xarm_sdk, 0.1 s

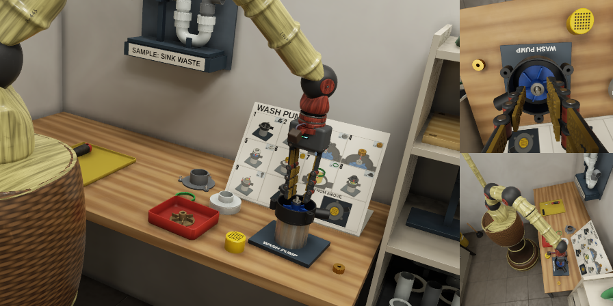R 487 -520 155, 0 0 -100, 18 98 0, 32. Base. Camera -635 -738 666, 88 32 -36, 38 -92 11
arm.set_servo_cartesian([486.7, -520.0, 154.6, 179.8, -0.1, 169.8])
arm.set_gripper_position(205)
base.move(0.0, 0.0, 0.0)

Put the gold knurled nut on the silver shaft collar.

arm.set_servo_cartesian([485.1, -522.6, 178.9, 179.7, -0.2, 169.7])
arm.set_gripper_position(269)
